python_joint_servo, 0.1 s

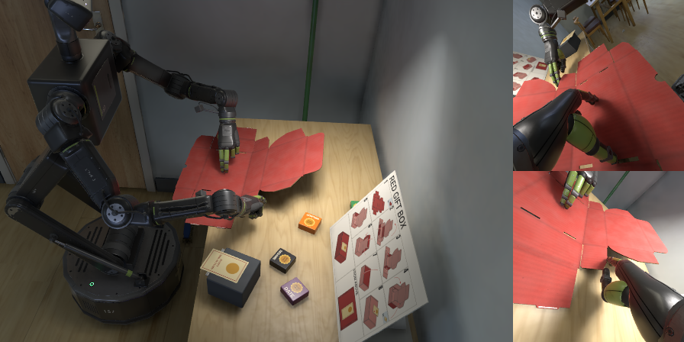R joints 43 35 -24 67 74 -73 -62, 585 -276 795, 14 1 -99, 44 90 7, 39, tips 26 84 89, 23 136 105, 4 139 114, -10 38 59, -22 37 55. L joints 45 20 -45 87 68 -78 -40, 479 24 797, 1 0 -100, -11 99 0, 96, tips 15 12 123, 23 -106 124, 9 -107 125, -10 -40 66, -22 -39 60. Torso joints 370. Base. Camera 640 -1244 1888, -2 74 -67, 100 5 2
right.servo_j([0.746, 0.602, -0.424, 1.177, 1.291, -1.282, -1.085])
right.gripper.move(0.039)
right.move_thumb(0.026, 0.084, 0.089)
right.move_index(0.023, 0.136, 0.105)
right.move_middle(0.004, 0.139, 0.114)
right.move_ring(-0.010, 0.038, 0.059)
right.move_little(-0.022, 0.037, 0.055)
left.servo_j([0.781, 0.345, -0.792, 1.519, 1.183, -1.364, -0.702])
left.gripper.move(0.096)
left.move_thumb(0.015, 0.012, 0.123)
left.move_index(0.023, -0.106, 0.124)
left.move_middle(0.009, -0.107, 0.125)
left.move_ring(-0.010, -0.040, 0.066)
left.move_little(-0.022, -0.039, 0.060)
torso.move(0.370)
base.move(0.000, 0.000, 0.000)

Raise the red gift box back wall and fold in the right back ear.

right.servo_j([0.744, 0.632, -0.416, 1.248, 1.326, -1.379, -0.966])
right.gripper.move(0.035)
right.move_thumb(0.026, 0.084, 0.090)
right.move_index(0.032, 0.129, 0.111)
right.move_little(-0.021, 0.037, 0.055)
left.servo_j([0.790, 0.331, -0.818, 1.489, 1.163, -1.385, -0.696])
left.move_middle(0.008, -0.104, 0.126)
left.move_little(-0.021, -0.039, 0.061)
